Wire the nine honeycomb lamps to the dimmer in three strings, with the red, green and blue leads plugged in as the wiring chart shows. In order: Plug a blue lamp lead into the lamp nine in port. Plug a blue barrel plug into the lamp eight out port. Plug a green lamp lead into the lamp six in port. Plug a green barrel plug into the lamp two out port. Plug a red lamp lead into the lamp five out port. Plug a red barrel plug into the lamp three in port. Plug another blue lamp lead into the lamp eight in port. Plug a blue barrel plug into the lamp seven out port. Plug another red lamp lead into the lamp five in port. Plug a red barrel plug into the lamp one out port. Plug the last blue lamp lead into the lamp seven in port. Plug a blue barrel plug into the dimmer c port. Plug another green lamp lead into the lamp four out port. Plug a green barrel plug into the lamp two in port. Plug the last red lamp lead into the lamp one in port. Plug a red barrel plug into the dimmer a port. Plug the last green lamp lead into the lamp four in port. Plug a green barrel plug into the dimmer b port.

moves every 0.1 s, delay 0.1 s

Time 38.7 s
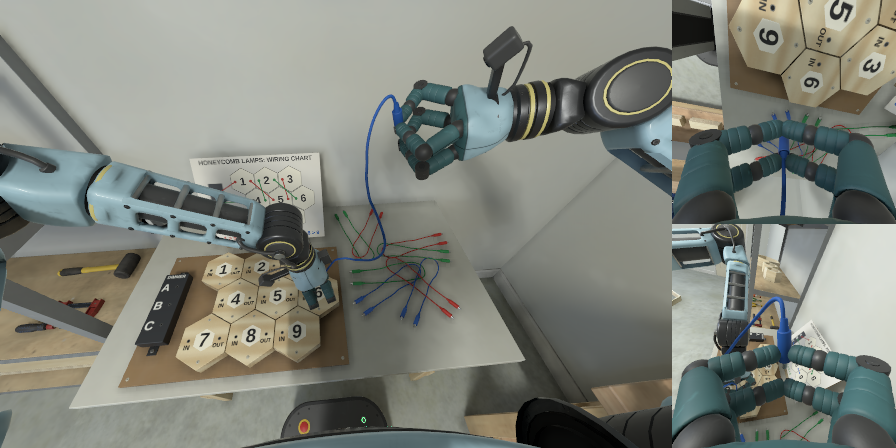C549 R518545324407529521512470595005t519490608i519511608m481505607r481495607e621553260 L484621305521597509462500592000t519504610i519494610m481491608r481509608e404530283 E495548

R517574511 L441528464499474501500e441539467
R516574511500501500500 L451544469499474501500e447564471
R515574511 L462554475500475501500e460572475
R513575511 L475552483500479501500
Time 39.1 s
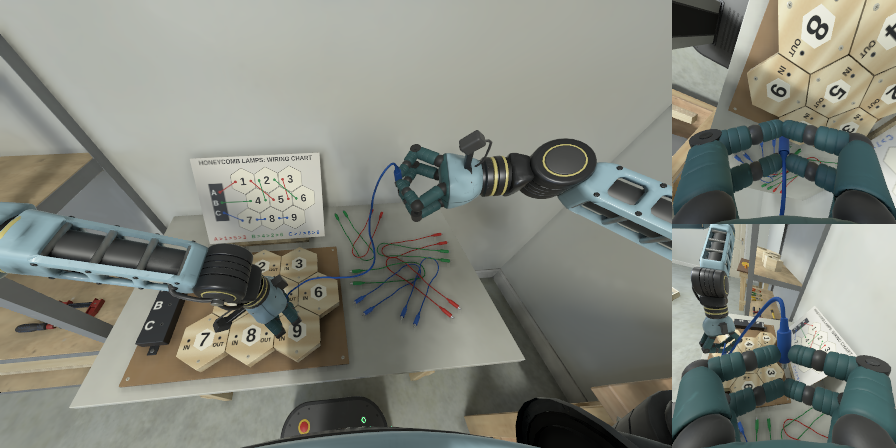C549 R523570328406528521513471595005t519490608i519511608m481505607r481495607e622556256 L465631295518597514436501577000t519504610i519494610m481491608r481509608e387547274 E495548

R512576510 L486541490500485501500
R509576508 L494525495e496531493
R505576506500500500500 Le496519494
R499576504
